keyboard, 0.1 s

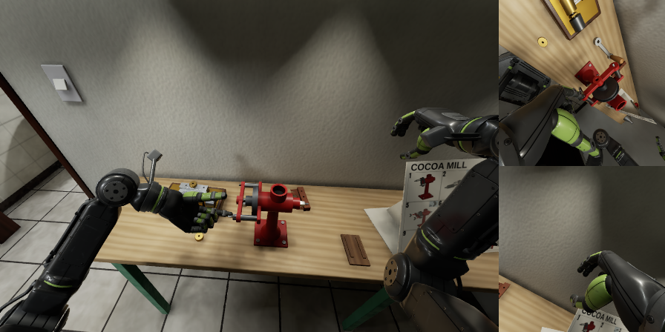R 365 257 392, 3 88 47, 6 -47 88, 46, tips 15 16 124, 24 77 126, 6 77 125, -10 40 66, -21 39 60. L -58 377 293, 100 -1 -6, -2 -98 -19, 70, tips 15 13 123, 26 -101 126, 6 -43 74, -10 -40 66, -22 -39 59. Base. Head 4 40. Camera 605, 0 64 77, 100 0 0

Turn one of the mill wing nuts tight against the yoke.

L> f2 s1 x5
